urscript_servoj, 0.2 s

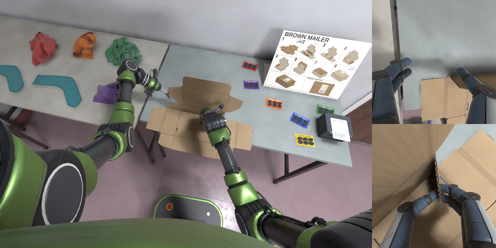R joints -27 2 93 -8 -48 151, 559 -60 820, 35 -32 -88, -67 -74 0, 0, tips 0 2 141, 12 16 145, -12 17 145. L joints 14 29 60 50 -95 65, 662 252 841, 23 -17 -96, -14 -98 14, 90, tips 0 54 145, 12 -52 147, -12 -53 146. Torso joints 656. Base. Camera 94 12 1642, 46 8 -89, 17 -99 0
servoj([-0.4680, 0.0373, 1.6224, -0.1434, -0.8393, 2.6432]) # right
rq_move(255) # right
set_thumb([0.000, 0.002, 0.141]) # right
set_index([0.012, 0.016, 0.145]) # right
set_middle([-0.012, 0.017, 0.145]) # right
servoj([0.2500, 0.5119, 1.0403, 0.8655, -1.6658, 1.1365]) # left
rq_move(73) # left
set_thumb([0.000, 0.054, 0.145]) # left
set_index([0.012, -0.052, 0.147]) # left
set_middle([-0.012, -0.053, 0.146]) # left
set_torso([0.656])
set_base([0.000, 0.000, 0.0000])

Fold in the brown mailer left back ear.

servoj([-0.4595, 0.0372, 1.5905, -0.1209, -0.8142, 2.6341]) # right
set_thumb([0.000, 0.019, 0.130]) # right
set_index([0.012, -0.005, 0.138]) # right
set_middle([-0.012, -0.001, 0.139]) # right
servoj([0.2058, 0.4570, 1.0888, 0.8662, -1.6222, 1.1534]) # left
rq_move(72) # left
set_torso([0.655])
set_base([0.000, 0.000, 0.0001])
